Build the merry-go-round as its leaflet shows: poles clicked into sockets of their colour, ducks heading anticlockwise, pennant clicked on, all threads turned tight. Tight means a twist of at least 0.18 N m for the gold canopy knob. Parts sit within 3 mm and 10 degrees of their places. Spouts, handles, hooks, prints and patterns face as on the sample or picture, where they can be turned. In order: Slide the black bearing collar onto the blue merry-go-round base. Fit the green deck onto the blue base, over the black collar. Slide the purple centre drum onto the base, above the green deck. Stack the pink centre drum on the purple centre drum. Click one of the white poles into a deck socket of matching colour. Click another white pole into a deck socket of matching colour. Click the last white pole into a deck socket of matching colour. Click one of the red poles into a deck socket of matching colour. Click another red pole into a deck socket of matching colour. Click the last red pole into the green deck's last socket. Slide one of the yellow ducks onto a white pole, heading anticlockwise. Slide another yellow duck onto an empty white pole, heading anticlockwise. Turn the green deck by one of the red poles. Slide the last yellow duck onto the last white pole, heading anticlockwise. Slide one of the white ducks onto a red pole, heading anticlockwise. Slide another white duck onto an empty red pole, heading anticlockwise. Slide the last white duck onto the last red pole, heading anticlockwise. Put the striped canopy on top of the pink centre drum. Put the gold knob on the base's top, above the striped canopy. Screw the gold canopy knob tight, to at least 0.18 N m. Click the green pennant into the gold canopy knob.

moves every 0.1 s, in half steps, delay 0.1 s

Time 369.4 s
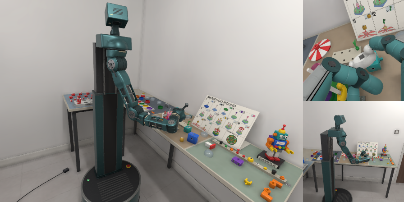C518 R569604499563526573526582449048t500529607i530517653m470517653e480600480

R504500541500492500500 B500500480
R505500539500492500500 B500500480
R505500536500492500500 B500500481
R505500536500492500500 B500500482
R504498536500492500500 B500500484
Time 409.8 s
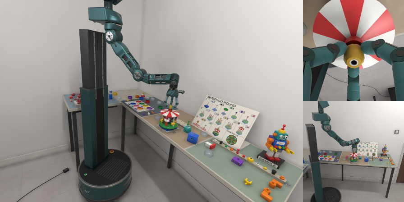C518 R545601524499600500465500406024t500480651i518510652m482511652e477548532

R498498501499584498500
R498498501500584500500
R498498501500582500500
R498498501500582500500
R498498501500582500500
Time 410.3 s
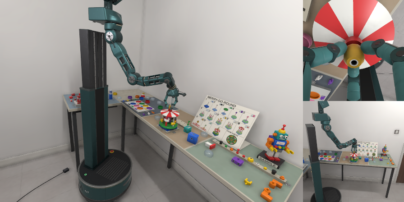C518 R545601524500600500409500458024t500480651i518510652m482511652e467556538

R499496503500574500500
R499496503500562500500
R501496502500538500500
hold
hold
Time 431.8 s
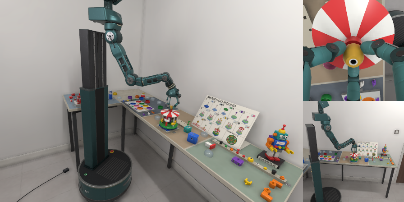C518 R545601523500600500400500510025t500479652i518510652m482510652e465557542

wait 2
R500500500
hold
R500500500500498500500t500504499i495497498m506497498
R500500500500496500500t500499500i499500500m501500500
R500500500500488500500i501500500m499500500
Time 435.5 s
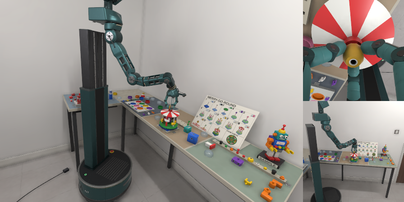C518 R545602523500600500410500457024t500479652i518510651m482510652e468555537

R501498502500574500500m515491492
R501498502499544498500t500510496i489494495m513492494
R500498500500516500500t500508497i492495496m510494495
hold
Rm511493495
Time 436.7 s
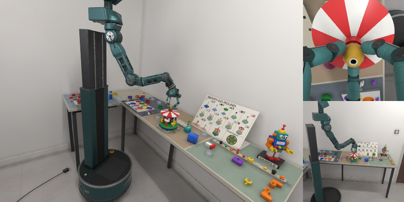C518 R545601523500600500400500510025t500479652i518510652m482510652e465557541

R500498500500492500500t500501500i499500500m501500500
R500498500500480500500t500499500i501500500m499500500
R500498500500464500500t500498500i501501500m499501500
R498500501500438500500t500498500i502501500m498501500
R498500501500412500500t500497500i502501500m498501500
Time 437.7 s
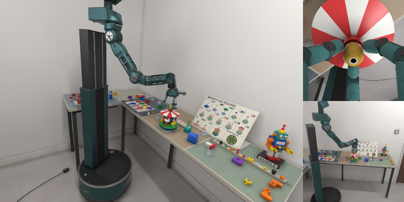C518 R545601523500600499450499413034t500474653i522513652m478513653e474550533

R500500500503400501500t500499500
R502498499500408500500
R501498502500424500500
R501498502500456500500
R501500502500484500500
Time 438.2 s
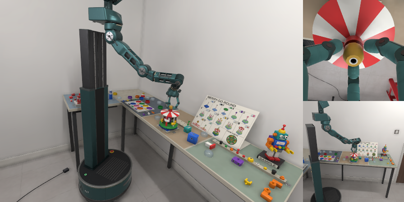C518 R545601523500600500529500404036t500473653i523513652m477513653e488536529

R500500500
hold
hold
hold
R500502500
R500502500
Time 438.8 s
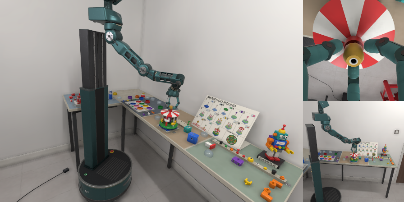C518 R545601523500600500532500405036t500473653i523513652m477513653e489534529

hold
hold
R499500498500504500500t500503500i498499501m503498500
R499500498500506500500t500505500i496498501m505497500
R500500500500508500500t500505500i496498500
R503500501500510500500m502499500
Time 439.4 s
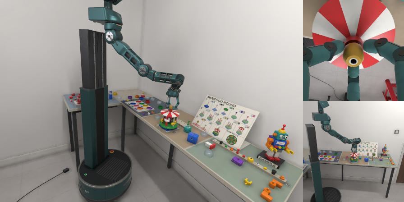C518 R545601523500600500528500404029t500477653i520512653m481511653e489535529

R500500500500522500500t500504498i494497497m506497497
R500500500500540500500t500508496i489494495m511494494
R500500500500566500500
R500500500499586498500t500508497i489494495m511494495
R500498500499596498500t500508497
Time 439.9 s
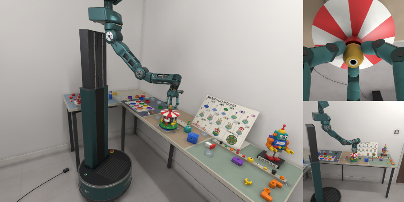C518 R545602523500600499480499402025t500479652i518510652m482510652e480544530

R500498500500600500500t500509497m512493495
R500500500500600500500i489494495
R500500500500598500500t500510496i488493494m513492493
R500500500499598498500t500511495i486492493m515491492
R500500500499598498500t500512494i485491492m516491491
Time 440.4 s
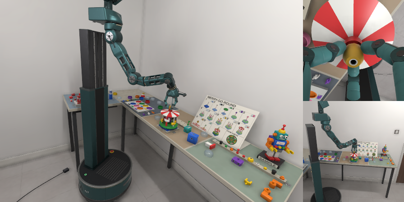C518 R545602523499600500414499449025t500479652i518510652m482510652e470553535

R500500500500588500500
R500498500500574500500
R500498500499544498500t500509496i488493494m513492493
Rt500507497i490494495m511494495
hold
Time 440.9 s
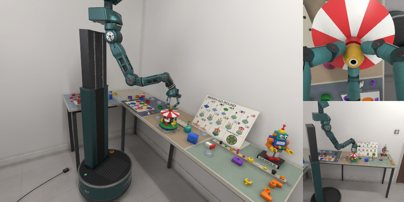C518 R545602523500600500400500510025t500479652i518510652m482510652e465557541

Rt500508497
hold
hold
R500498500
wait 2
R500496500500498500500t500504499i495497498m505497498
R500496500500494500500t500499500i499500500m501500500
R500498500500482500500i501500500m499500500
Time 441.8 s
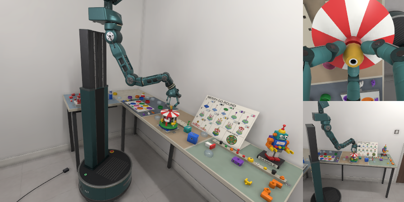C518 R545602523500600500400500508026t500478652i518511652m482511652e465558541

R500498500500464500500t500498500i501501500m499501500
R500500500501436502500i502501499m498501499
R499502498501412502500t500497500
R500502500500400500500i502501500m498501500
R500500500500398500500m497501500
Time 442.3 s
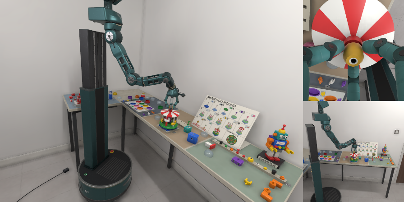C518 R545601523499600500411499454031t500475652i521512652m480512652e468555538

R500498500500398500500t500499500i502501500
R502498499502398499500t500499500i502501500
R502500499501398502500
R502500499501400502500
R500500500500410500500
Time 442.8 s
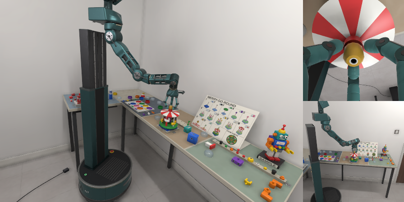C518 R545601523499600499496499400036t500474652i523513652m477513652e483541530

R500500500502424499500
R501498502500454500500
R501498502500484500500
hold
R499500498
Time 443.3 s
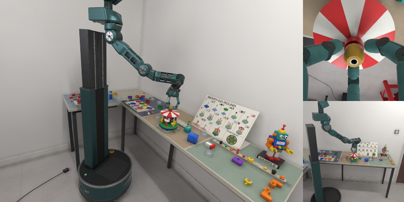C518 R545601524500600500532500405036t500474652i523513652m477513652e489535529

hold
Rt500503500i499499500m502499500
R500500500500504500500t500505500i497498500m504498500
R500500500500506500500
R500500500500508500500t500505500i497498500m504498500
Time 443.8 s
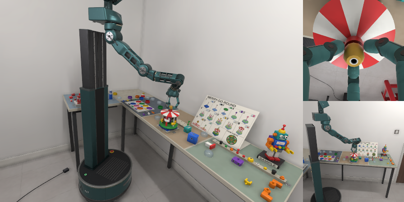C518 R545601523500600500530500405031t500477652i522512652m479512652e489535529

R500500500500512500500t500503500i497498500m503498500
R500500500500522500500t500499500i497498500m499500500
R502500499500538500500t500504498i495497498m506497498
R502500499500564500500t500510495i489494494m512493494
R500500500500588500500i491495495
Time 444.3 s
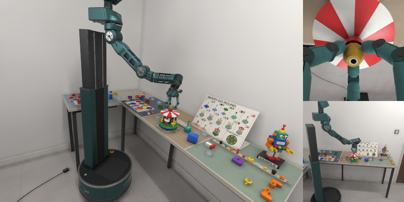C518 R545601523499600500498500400025t500479652i518510652m481511652e484541529

R498500501499598498500
R497500499499598498500i492495496
R500500500500598500500t500511496i490494495m513492494
R500500500500600500500t500512495i488493494m514491493
R498500501500600500500t500513495i487492494m515491492
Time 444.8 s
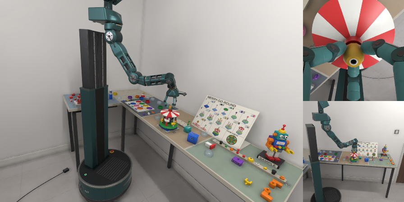C518 R545601523499600500425499434024t500480652i518510651m482510652e472552534

R498500501500596500500m515490492
R500498500500588500500
R501498502497574499500
R501500502497544499500
R500500500500516500500
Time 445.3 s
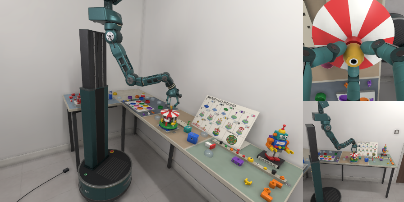C518 R545601523500600500400500507024t500480652i518510652m482510652e465557541

R500498500
Ri487492493m515490492
Rt500509496i490494495m511492494
R500498500500496500500t500503499i497498499m504497499
R500500500500492500500t500499500i501500500m499500500
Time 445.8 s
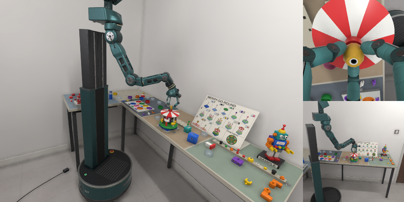C518 R545601523500600500400500509024t500480652i518510652m482510652e465557542

R500500500500480500500t500499500i501501500m499501500
R500500500500464500500t500498500i501501500m499501500
R500500500500438500500t500498500i502501500m498501500
R497502499501412502500t500497500i503502500m497502500
R499500498501400502500
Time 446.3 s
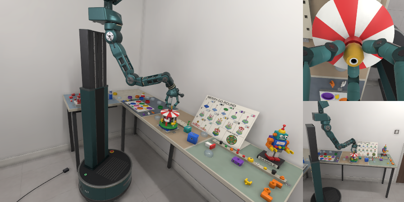C518 R545601523500600500404499472030t500477653i520512652m479512652e466557539

R502500499500398500500t500498500i501501500m499501500
R502500499502398499500t500498500
R502500499502398499500
R502498499500398500500i501500500m499500500
R502498499500400500500
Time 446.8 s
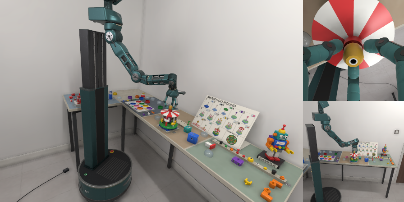C518 R545602523500600500468500405035t500474653i522513652m478513652e477548532

R500500500501410502500
R500500500501424502500
R501498502500454500500
hold
hold
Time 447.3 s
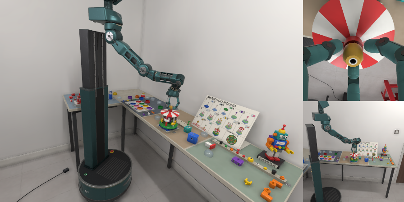C518 R545601523500600500532500405036t500473653i523513652m477513652e489534529

hold
hold
hold
R502502499
hold
R499502498
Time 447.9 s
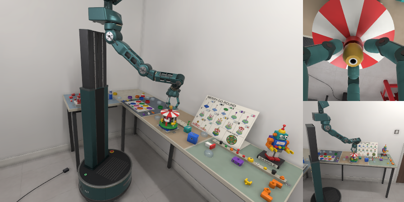C518 R545601523500600500532500405036t500473653i523513652m477513652e490534529

hold
hold
R500500500500502500500t500503500i498499500m502499500
R501500502500506500500t500505500i496498500m504497500
R500500500500508500500t500505500
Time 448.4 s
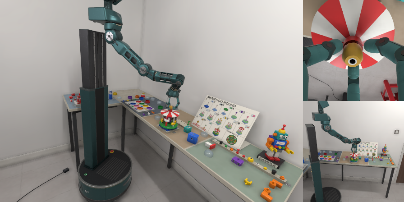C518 R545602523500600500531500405036t500474653i523513652m477513652e489534529

R500500500500510500500t500505500i496498500m504497500
R500498500500522500500t500502499i499499499m502499499
R500500500500540500500t500506497i494496497m507496496
R501500497500566500500t500511495i488493494m513492493
R502500499499586498500t500513494i485492493m515491492
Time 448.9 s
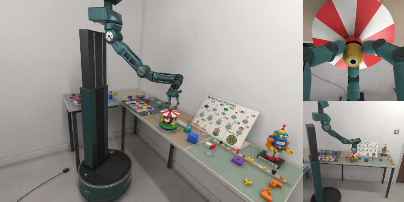C518 R545602523499600500512500401027t500478652i519511652m481511652e486538529

R500500500499596498500t500511496i489494495m512493494
R498500501500600500500t500508496i492496496m510494495
R500500500500600500500t500509496i491495496m511494495
R500500500499598498500t500510496i490494495m512493494
R500498500499598498500t500511495i488493494m514492493
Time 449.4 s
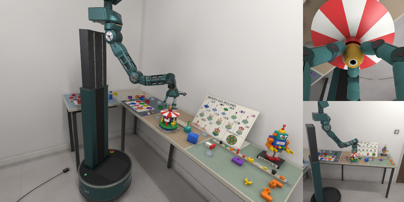C518 R545602523499600500431499427025t500479652i517510651m482511652e472552534

R500498500500598500500t500512494i487493493m515491492
R501500502500590500500
R501498502499574498500t500512495
R501498502499544498500t500509496i490494495m512493494
Rt500508497i491495496m511493495
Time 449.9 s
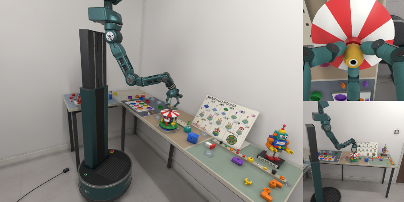C518 R545602523499600500400499503024t500479652i517510651m482510652e465557541

Ri492495496m510494495
hold
Rt500506497i494496497m507495496
R500498500500496500500t500502499i498499499m503498499
R500498500500492500500t500499500i501500500m499500500
R502498499500482500500t500499500
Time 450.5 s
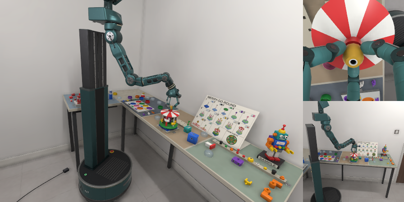C518 R545602523500600500400500508026t500478652i518510651m481511652e465557541

R500500500500466500500t500498500i501501500m499501500
R500502500500436500500t500497500i502501500m498501500
R499502498501410502500
R500500500501400502500t500498500
R502500499500398500500i502501500m499501500
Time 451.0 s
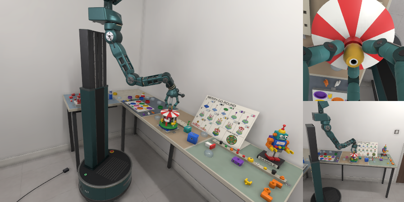C518 R545602523499600500407499463032t500475652i520512652m479512652e468555538

R501500497502398499500t500499500m499501500
R500500500502398499500t500499500
R500498500500398500500
R502498499501400502500i501501500
R502500499501410502500
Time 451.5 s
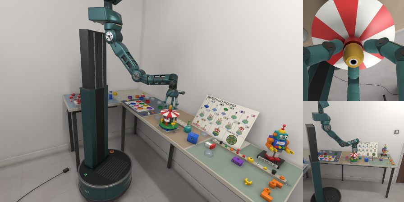C518 R545602523500600499478499403035t500474652i522513652m478513652e480545531

R500500500500424500500m499500500
R499500503500454500500i500500501
R501498502
hold
R499500498
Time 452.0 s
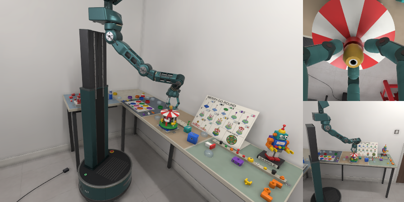C518 R545602523500600500532500405036t500474652i523513652m477513652e490534529

hold
hold
R500500500500504500500t500504500i495497500m504498500
R500500500500506500500
R500500500500508500500t500504500m504498500
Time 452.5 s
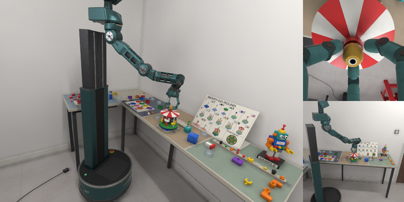C518 R545602523500600500531500405035t500474652i522513653m477513652e489534529

R500500500500510500500t500504500i497498499m504498500
R500500500500522500500t500502499i496497498m503498499
R500500500500540500500t500505497i491495495m507496496
R500500500500566500500t500508496i488493494m511494494
R500500500499586498500
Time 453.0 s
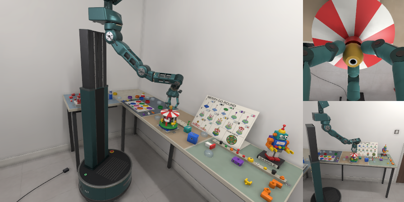C518 R545602523499600500512500401026t500478652i518510652m481511652e486538529

R500498500499596498500
R500498500499600498500i490494495
R500500500500600500500t500508497i489494495
R500500500500598500500t500510496i488493494m512493494
R500500500499598498500t500511496i486492493m514492493
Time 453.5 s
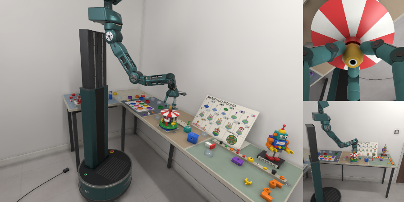C518 R545602523499600500431499427025t500479651i517510652m482511652e472552534

R498500501499598498500t500511495
R501498502499588498500
R501498502500574500500
R501498502500544500500
hold
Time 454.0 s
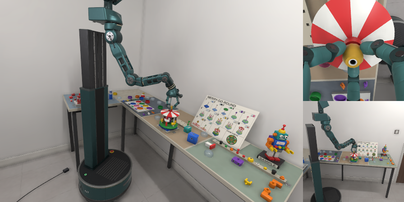C518 R545602523500600500400500507024t500479651i517510652m482511652e465557541

R500498500500502500500
hold
Rt500508497i489494495m511493495
R500498500500498500500t500503499i496498498m504498498
R500498500500492500500t500499500i501500500m499500500
R502500499500480500500t500499500m499501500
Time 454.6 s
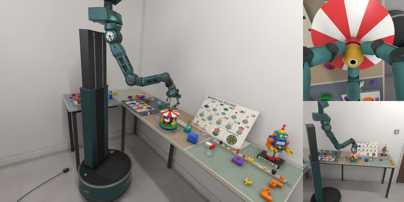C518 R545602523500600500400500508026t500478652i518510652m481511652e465557541

R500500500500464500500t500498500i501501500m499501500
R498500501500436500500t500497500i502501500m498501500
R500502500501412502500
R502500499501400502500t500499500
R501500497500398500500
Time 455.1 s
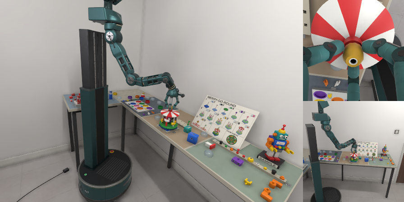C518 R545602523499600500407499463032t500475652i520512652m479512652e468555538

R499500498502398499500i502501500
R500500500502398499500t500499500m499501500
R502500499500398500500i502501500
R502500499500400500500i502501500
R503498501501410502500t500499500
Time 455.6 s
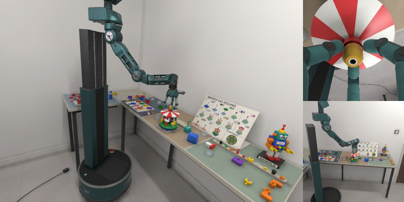C518 R545602523500600499477499403034t500475652i522513652m478513652e480545531

R501498502501424502500
R498498501500454500500
R498500501
hold
hold
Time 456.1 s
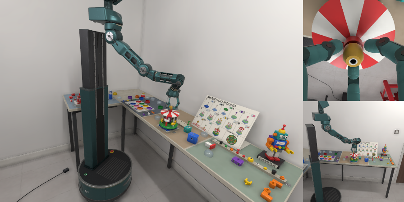C518 R545602523500600500532500405036t500474652i523513652m477513652e489534529

R502500499500504500500t500501500i498499500m502499500
R502500499500506500500t500503500i496498500m504498500
R500500500500508500500
R500500500500512500500t500503501i496498500m504498500
R499500498500524500500t500503501i496498500m503498500
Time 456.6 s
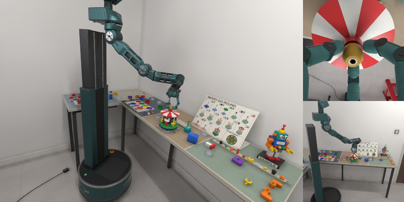C518 R545602523500600500528500404031t500476652i520512652m480512652e489535529

R500500500500538500500t500504500
R500500500500564500500t500502498i497498498m503498498
R500502500499588498500t500506497i491495496m508495496
R500502500499598498500t500510495i487492493m514492493
R500500500500598500500t500512495i486492492m515491492
